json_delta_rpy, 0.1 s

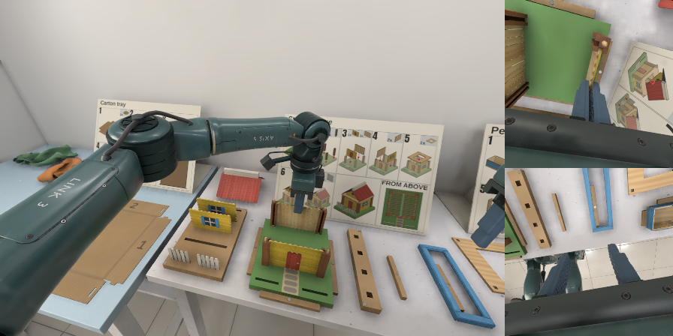R 405 -312 200, 0 0 -100, 4 -100 0, 55. L 530 -8 95, 0 0 -100, 100 -1 0, 3. Base. Camera 116 19 462, 83 18 -53, 22 -98 0

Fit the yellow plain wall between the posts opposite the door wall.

{"left": {"grip": 0.21}}
